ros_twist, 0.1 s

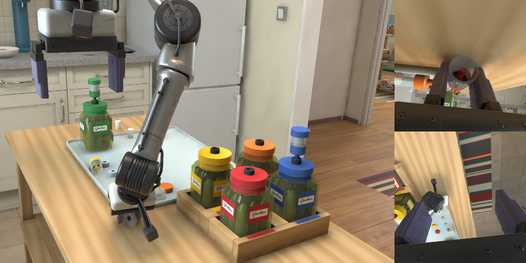R 518 10 1190, 0 0 -100, 0 -100 0, 94. L 281 166 827, -57 8 -82, -14 -99 0, 32. Base. Camera 1127 -144 1330, -82 47 -32, 49 87 4

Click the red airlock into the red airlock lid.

right_twist: {linear: {x: 0.000, y: 0.000, z: 0.000}, angular: {x: 0.00, y: 0.00, z: 0.00}}
right_gripper: {position: 0.094}
left_twist: {linear: {x: 0.033, y: 0.020, z: 0.181}, angular: {x: -0.04, y: -0.17, z: 0.00}}
left_gripper: {position: 0.000}
cmd_vel: {linear: {x: 0.000, y: 0.000}, angular: {z: 0.00}}
